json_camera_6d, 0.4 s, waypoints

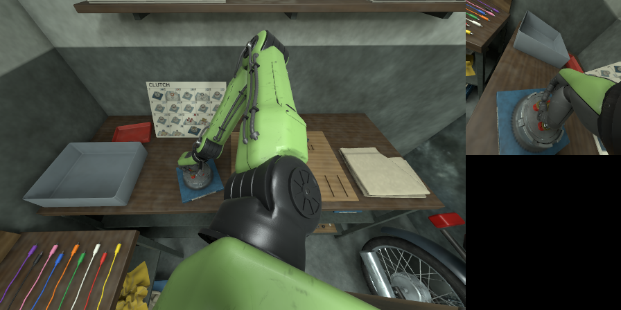R -176 78 666, 0 62 79, -94 -26 21, 0, tips 17 35 107, 19 55 108, 6 44 71, -10 41 63. Base. Head -66 52. Camera 670, 0 -61 -79
{"arm": {"position": [-0.176, 0.078, 0.666], "rotation": [-0.338, 0.743, -0.578, -0.941, -0.264, 0.211], "gripper": 0.000, "thumb": [0.017, 0.035, 0.107], "index": [0.019, 0.055, 0.108], "middle": [0.006, 0.044, 0.071], "ring": [-0.010, 0.041, 0.063]}, "base": [0.000, 0.000, 0.000], "head": [-1.153, 0.909]}

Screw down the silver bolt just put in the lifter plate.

{"arm": {"position": [-0.176, 0.078, 0.666], "rotation": [-0.339, 0.743, -0.577, -0.941, -0.266, 0.210], "gripper": 0.005, "thumb": [0.016, 0.032, 0.106], "index": [0.020, 0.060, 0.108], "middle": [0.006, 0.044, 0.071], "ring": [-0.010, 0.041, 0.062]}, "base": [0.000, 0.000, 0.000], "head": [-1.152, 0.909]}
